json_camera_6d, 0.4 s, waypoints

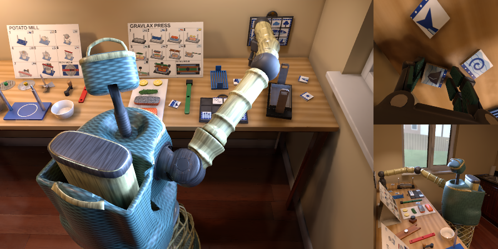R 412 -369 1719, 4 71 71, -71 52 -47, 62. Base. Camera 997, -4 -70 -71
{"arm": {"position": [0.412, -0.369, 1.719], "rotation": [0.700, 0.484, -0.526, -0.713, 0.516, -0.474], "gripper": 0.062}, "base": [0.000, 0.000, 0.000]}

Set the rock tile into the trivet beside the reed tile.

{"arm": {"position": [0.413, -0.370, 1.719], "rotation": [0.699, 0.484, -0.526, -0.713, 0.516, -0.474], "gripper": 0.039}, "base": [0.000, 0.000, 0.000]}
